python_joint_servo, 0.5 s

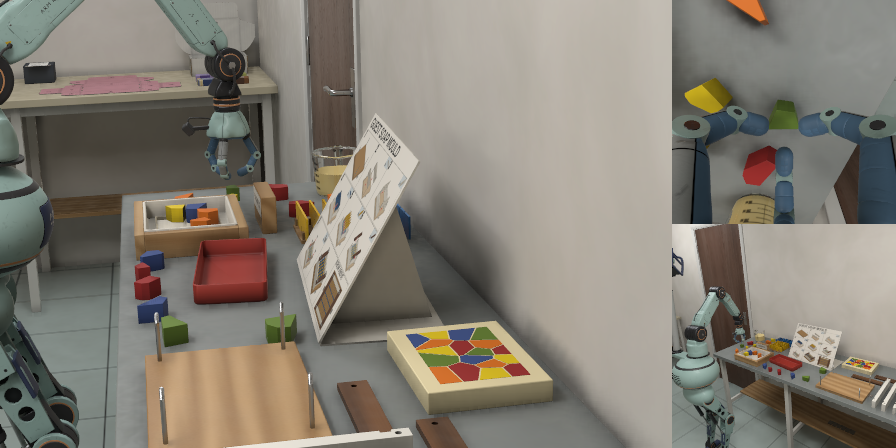R joints -10 37 103 -2 35 -56, 485 89 53, -1 0 -100, 39 92 -1, 32, tips 0 -24 133, 20 12 132, -21 12 133. Torso joints 308. Base. Camera 185 -2310 586, 21 94 -26, 97 -23 -3
arm.servo_j([-0.177, 0.649, 1.795, -0.033, 0.616, -0.969])
arm.gripper.move(0.032)
arm.move_thumb(0.000, -0.024, 0.133)
arm.move_index(0.020, 0.012, 0.132)
arm.move_middle(-0.021, 0.012, 0.133)
torso.move(0.308)
base.move(0.000, 0.000, 0.000)

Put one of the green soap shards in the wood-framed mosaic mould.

arm.servo_j([-0.175, 0.668, 1.804, -0.021, 0.576, -0.920])
arm.move_index(0.020, 0.012, 0.133)
